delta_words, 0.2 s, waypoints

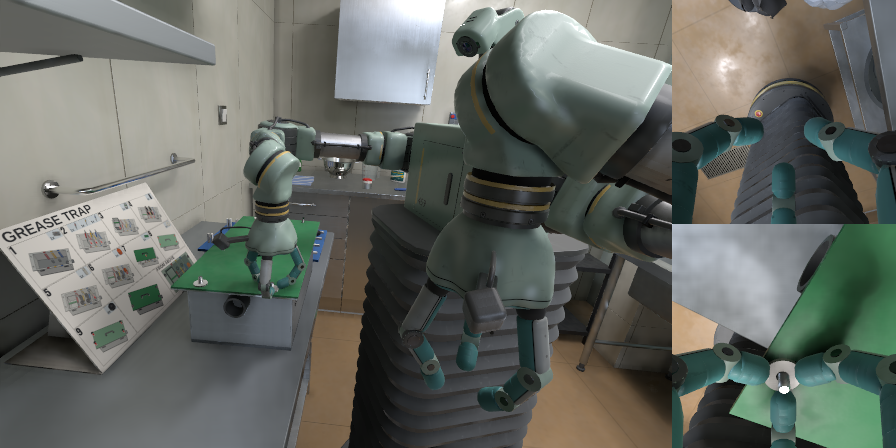R -102 337 580, 0 100 4, 5 -4 100, 19, tips 0 -19 132, 15 8 132, -15 8 132. L 130 217 245, 0 100 0, -100 0 -6, 34, tips 0 25 147, 21 -13 146, -22 -13 147. Base. Camera 492, 2 32 95, 100 -7 0

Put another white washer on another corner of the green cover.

R close 15t500502499i497499499m503498498 L right 0 tipaway 0 open 1t500501500i500500500m499500500 B500500500
